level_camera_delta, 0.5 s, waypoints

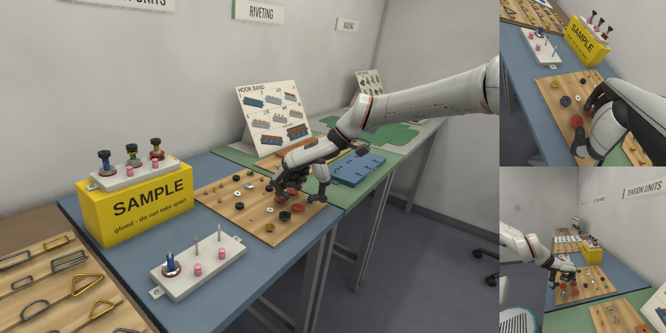R 154 411 663, 0 100 0, -98 0 21, 27, tips 23 33 155, 23 100 156, 9 62 105, -14 57 94, -30 55 84. Camera 441, 2 42 91, 100 -5 0

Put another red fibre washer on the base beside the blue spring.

R500521499500500500499t500500500i500500500m500500500r500500500l500501499
